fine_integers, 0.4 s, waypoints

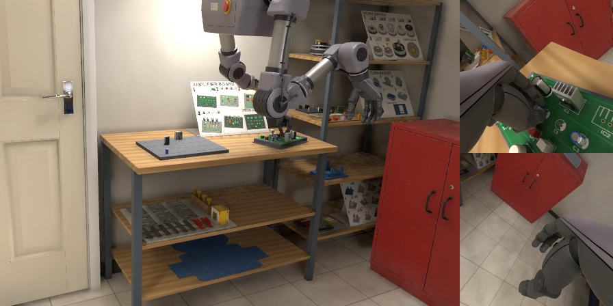R 313 -287 283, -21 -5 -98, 98 0 -21, 60, tips 15 9 125, 24 84 126, 5 84 125, -14 85 122, -36 84 110. L 546 415 52, 7 -3 -100, -98 17 -7, 4, tips 15 -38 123, 21 -58 125, 5 -56 125, -12 -43 56, -28 -40 51. Base. Camera -836 -1377 564, 49 83 -27, 87 -50 6
31321,-28746,28338,-21300,-21392,2820,6002,1531,921,12455,2388,8422,12566,500,8422,12528,-1417,8481,12172,-3590,8442,10953,54644,41469,5184,-19998,23734,-1046,386,1507,-3789,12347,2137,-5762,12539,500,-5588,12481,-1182,-4335,5585,-2778,-4032,5063,0,0,0

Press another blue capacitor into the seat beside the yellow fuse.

31334,-28678,28336,-21300,-21393,2805,6022,1538,883,12451,2399,8439,12567,500,8365,12527,-1464,8550,12173,-3578,8433,10967,54553,41405,4760,-20005,23734,-1042,0,1636,-5319,11750,2044,-4834,12124,500,-4856,12097,-1173,-4343,5587,-2757,-4039,5057,-5,9,-1
